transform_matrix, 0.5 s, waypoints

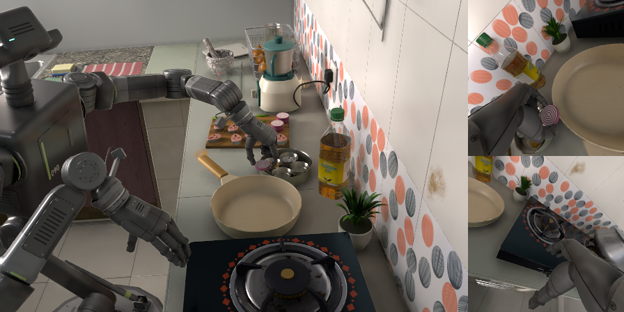R 434 -245 985, 0 0 -100, 100 0 0, 96, tips 15 -12 123, 21 106 124, 4 106 125, -13 107 122, -28 104 102. L 575 225 893, 0 0 -100, -99 14 0, 27, tips 15 -17 124, 15 -74 125, 6 -44 70, -10 -41 62, -22 -40 56. Base. Camera 763 -859 1631, -21 81 -54, 98 20 -7
right matrix: 0.000 1.000 -0.002 0.434 1.000 0.000 0.000 -0.245 0.000 -0.002 -1.000 0.985; gripper: 0.096; thumb: 0.015 -0.012 0.123; index: 0.021 0.106 0.124; middle: 0.004 0.106 0.125; ring: -0.013 0.107 0.122; little: -0.028 0.104 0.102
left matrix: -0.137 -0.991 0.000 0.575 -0.991 0.137 0.001 0.225 -0.001 0.000 -1.000 0.893; gripper: 0.027; thumb: 0.015 -0.017 0.124; index: 0.015 -0.074 0.125; middle: 0.006 -0.044 0.070; ring: -0.010 -0.041 0.062; little: -0.022 -0.040 0.056
base: 0.000 0.000 0.000

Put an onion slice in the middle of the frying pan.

right matrix: -0.001 1.000 -0.003 0.434 1.000 0.001 0.000 -0.245 0.000 -0.003 -1.000 0.984
left matrix: -0.266 -0.964 -0.001 0.575 -0.964 0.266 0.001 0.110 -0.001 0.002 -1.000 0.860; gripper: 0.012; thumb: 0.015 -0.021 0.123; index: 0.015 -0.070 0.125; little: -0.021 -0.040 0.056
